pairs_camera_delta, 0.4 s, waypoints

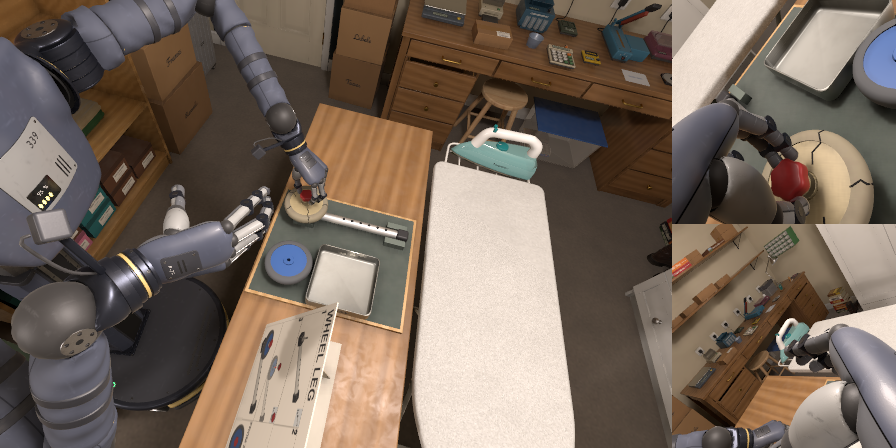R -158 -40 482, 2 -66 75, 100 6 2, 96, tips 15 -12 123, 21 106 124, 4 106 125, -13 107 122, -28 104 102. L -81 -81 974, -12 54 83, -79 -56 25, 32, tips 15 -22 125, 24 -69 126, 7 -70 126, -10 -40 66, -22 -39 60. Camera 888, 11 -54 -83

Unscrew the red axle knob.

R: position x=+0 y=-1 z=+0 | L: position x=+0 y=+0 z=+1 rotation rx=+3.6 ry=-16.3 rz=-24.7 grip=-18 thumb thumb_x=+5 thumb_y=-42 thumb_z=-19 index index_x=-2 index_y=+19 index_z=-8 middle middle_x=-1 middle_y=+19 middle_z=-10 ring ring_x=+0 ring_y=+0 ring_z=-4 little little_x=+1 little_y=-1 little_z=-4
